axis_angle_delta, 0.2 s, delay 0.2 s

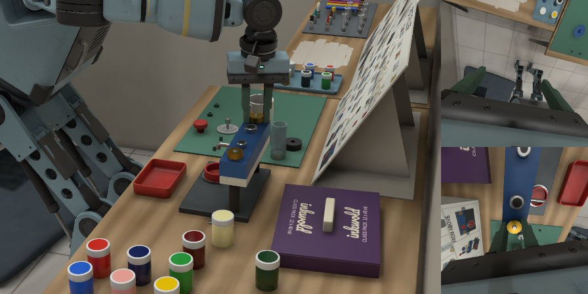R 580 -396 132, 0 -1 -100, -95 -32 0, 27. L 353 238 357, 0 0 -100, 0 -100 0, 110. Camera 849 -1649 703, -23 86 -45, 96 26 1

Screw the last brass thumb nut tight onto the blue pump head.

right position: 0.0 0.0 0.0; rotation: 0.00 0.00 -1.00 9.0; gripper: 1.4
left position: 0.0 0.0 0.0; rotation: -0.03 -0.05 1.00 0.1
